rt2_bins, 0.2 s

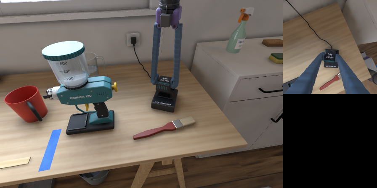R 450 -569 112, -5 -7 -100, -87 50 1, 65. Camera 633 -23 500, -10 -76 -64, -99 15 -2

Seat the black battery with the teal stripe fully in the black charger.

0 126 126 123 128 128 140 181
